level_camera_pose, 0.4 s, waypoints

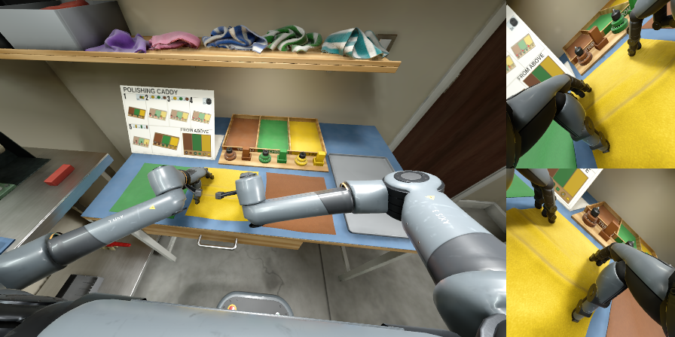R -27 561 367, -1 100 4, -1 -4 100, 96, tips 16 -13 122, 29 105 124, 6 107 125, -13 40 66. L -199 561 389, 2 100 4, -23 4 -97, 96, tips 17 13 122, 29 -106 123, 6 -107 125, -18 -106 121. Base. Head 5 49. Camera 1397, 0 75 66, 100 0 0
R493640342499600504499496600096t500500500i500500500m500500500r500500500 L450640347502600504477504403096t500500500i500500500m500500500r500500500 B500500500 E500500

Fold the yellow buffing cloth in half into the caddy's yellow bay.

R493642342i501502500m500500499 L450641347t500500501i500500501
